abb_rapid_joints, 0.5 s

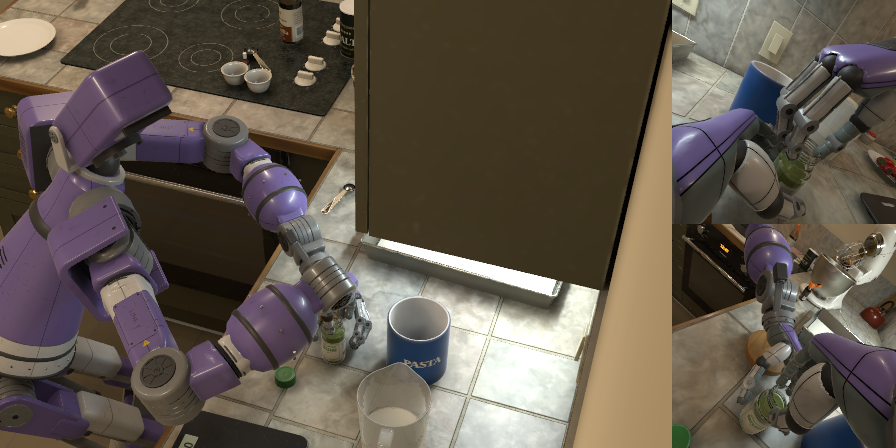R joints 139 96 -92 106 119 -79 -44, 398 -388 99, 0 0 -100, 56 83 0, 26, tips 15 26 125, 21 68 125, 4 66 126, -13 62 121. L joints 113 -11 -98 73 -96 12 -106, 401 -388 50, -53 -73 -43, -81 59 0, 56, tips 15 -11 125, 21 -82 126, 4 -82 125, -13 -83 122. Torso joints 363. Camera -63 -1474 1370, 30 69 -66, 91 -41 -2
T_ROB_R: MoveAbsJ [139.3,96.0,-92.0,106.3,118.7,-79.0,-44.2], vmax, fine, tool0;
T_ROB_R: g_MoveTo 26.4;
T_ROB_R: Set_thumb [15.2,25.9,124.6];
T_ROB_R: Set_index [21.5,68.2,125.5];
T_ROB_R: Set_middle [3.5,66.5,125.6];
T_ROB_R: Set_ring [-12.5,61.6,121.3];
T_ROB_L: MoveAbsJ [112.7,-11.4,-98.2,73.4,-96.1,11.7,-106.3], vmax, fine, tool0;
T_ROB_L: g_MoveTo 56.4;
T_ROB_L: Set_thumb [15.2,-10.8,124.6];
T_ROB_L: Set_index [21.2,-82.1,125.8];
T_ROB_L: Set_middle [3.9,-82.3,125.3];
T_ROB_L: Set_ring [-12.5,-82.8,121.8];
Set_torso [363.3];

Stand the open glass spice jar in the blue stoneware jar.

T_ROB_R: MoveAbsJ [140.9,95.0,-89.9,105.5,119.0,-81.8,-41.8], vmax, fine, tool0;
T_ROB_R: g_MoveTo 11.9;
T_ROB_R: Set_thumb [15.3,39.1,121.4];
T_ROB_R: Set_index [20.5,60.8,123.5];
T_ROB_R: Set_middle [4.2,61.5,123.3];
T_ROB_R: Set_ring [-12.5,61.4,121.3];
T_ROB_L: MoveAbsJ [110.7,-8.5,-93.4,75.5,-95.3,15.9,-110.9], vmax, fine, tool0;
T_ROB_L: g_MoveTo 73.8;
T_ROB_L: Set_thumb [15.2,-0.8,124.6];
T_ROB_L: Set_index [21.2,-93.1,125.8];
T_ROB_L: Set_middle [3.9,-93.4,125.3];
T_ROB_L: Set_ring [-12.5,-93.8,121.8];
